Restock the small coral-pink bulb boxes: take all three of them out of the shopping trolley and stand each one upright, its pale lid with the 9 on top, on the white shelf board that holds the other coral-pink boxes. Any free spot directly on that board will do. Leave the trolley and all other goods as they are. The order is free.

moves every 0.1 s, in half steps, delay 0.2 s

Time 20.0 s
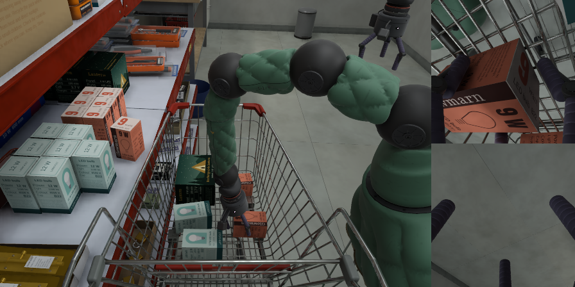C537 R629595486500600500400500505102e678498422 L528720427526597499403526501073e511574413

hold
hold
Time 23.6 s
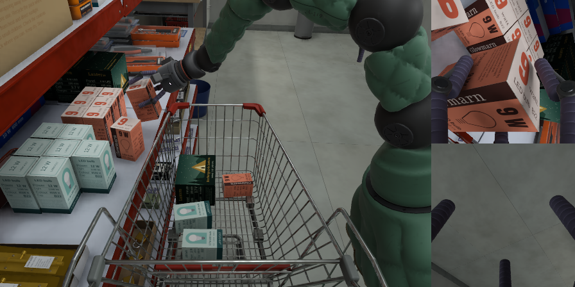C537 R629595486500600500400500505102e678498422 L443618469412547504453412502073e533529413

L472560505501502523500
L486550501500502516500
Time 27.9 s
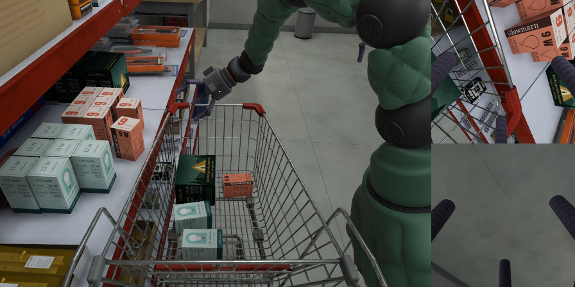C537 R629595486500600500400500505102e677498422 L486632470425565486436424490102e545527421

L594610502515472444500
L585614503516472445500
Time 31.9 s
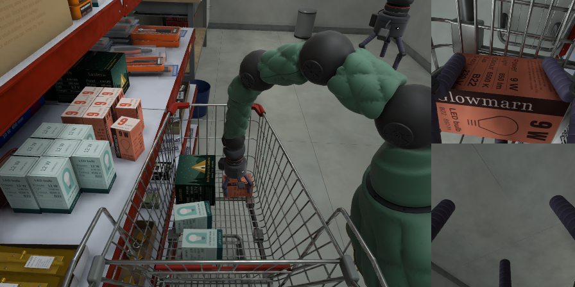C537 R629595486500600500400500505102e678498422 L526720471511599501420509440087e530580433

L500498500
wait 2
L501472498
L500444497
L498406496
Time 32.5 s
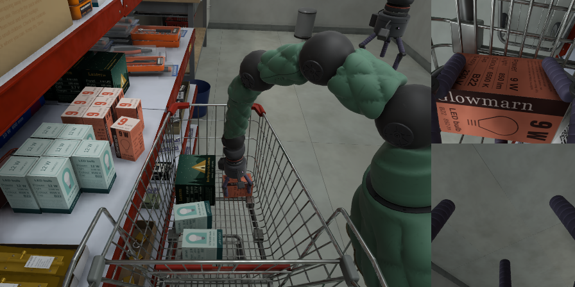C537 R629595486500600500400500505102e678498422 L526719471511599501420509440086e530579433

L498382490
L495360488500502500500
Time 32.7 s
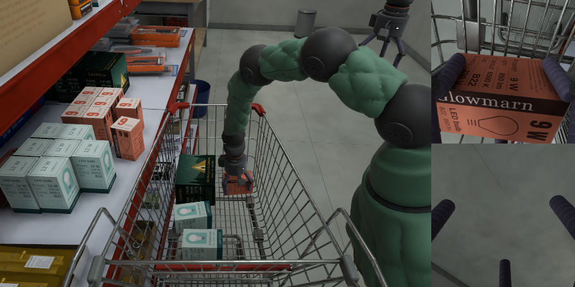C537 R629595486500600500400500505102e678498422 L526712470511599501420509440086e530572432

L492348485499504502500
L486340485499506504500
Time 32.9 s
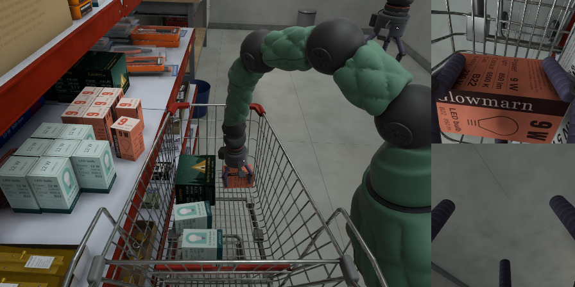C537 R629595486500600500400500505102e678498422 L525701470510599501420509441086e530561430

L481340486499508507500
L469340486498508511500
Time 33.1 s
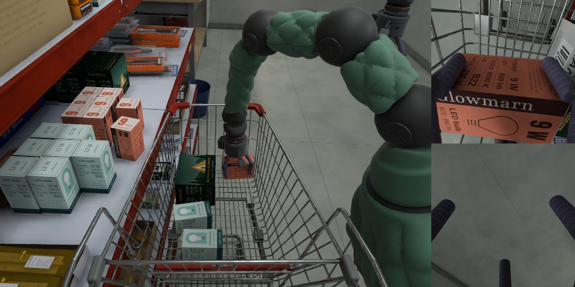C537 R629595486500600500400500505102e678498422 L524687468509600501419508442086e531549427

L460342491498508514500
L445348499498508520500
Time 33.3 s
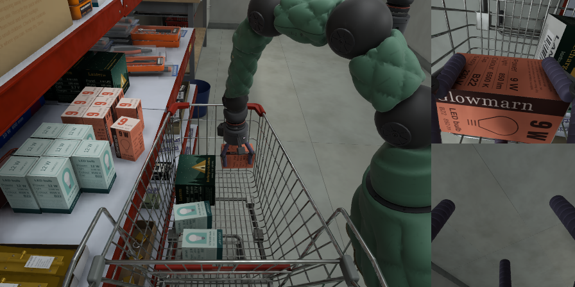C537 R629595486500600500400500505102e678498422 L522673467506600501417506444086e533538422

L430354507499508526500
L413364517498506533500
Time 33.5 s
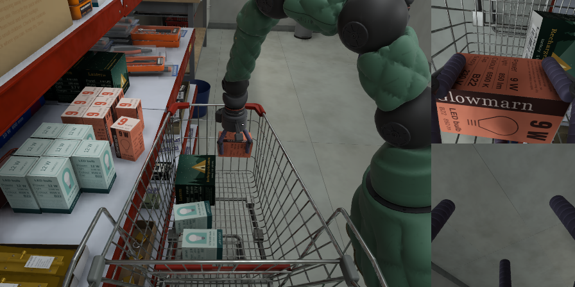C537 R629595486500600500400500505102e678498422 L519663467502600501416502445086e534532420

L401374525498506538500
L387388534499506544500
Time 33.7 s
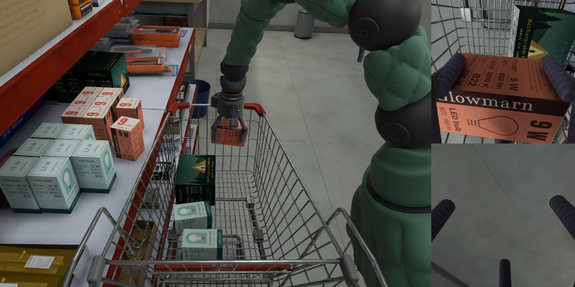C537 R629595486500600500400500505102e677498422 L510648468491600500415493448086e538521414

L379402540500506548500
L374418544501506554500
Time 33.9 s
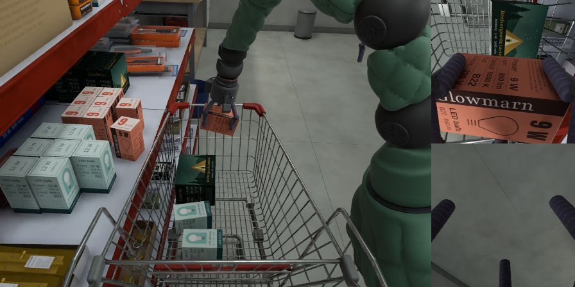C537 R629595486500600500400500505102e677498422 L500638471479598500416482450086e539518412

L371430547501504557500
L367446548501504559500
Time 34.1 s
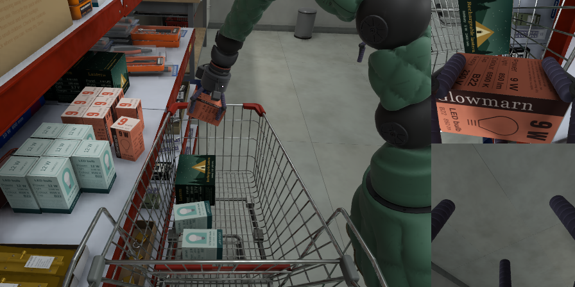C537 R629595486500600500400500505102e677498422 L489630475464593501418469451086e540517413

L366458550502504561500
L366478547503504564500
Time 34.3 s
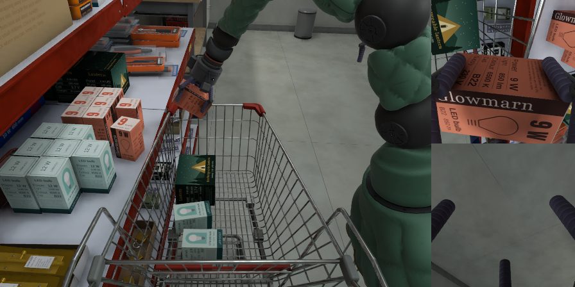C537 R629595486500600500400500505102e677498422 L477625479448586501424455452086e540520415

L368494544503502564500
L375516539504502562500e471612554
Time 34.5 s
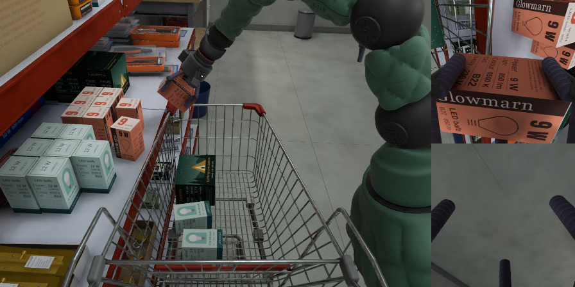C537 R629595486500600500400500505102e678498422 L465622484434575502433442453086e538526418

L383532536504502559500
L401548528503502554500
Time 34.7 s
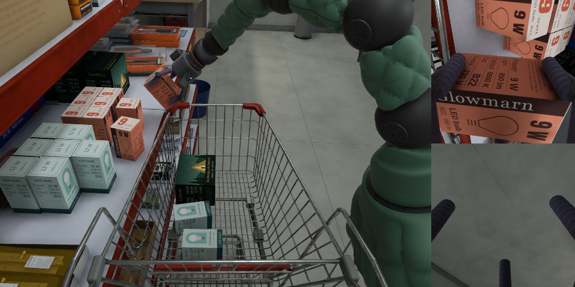C537 R629595486500600500400500505102e678498422 L453623488421561503445431452086e536535423

L418556521504502546500
L440558511504502538500
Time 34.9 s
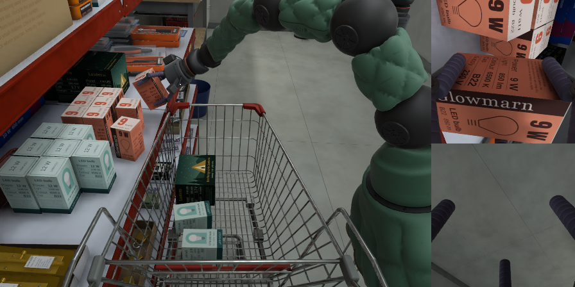C537 R629595486500600500400500505102e678498422 L446626490414551503454425452086e534540425

L458556506502502531500
L476548500501502523500
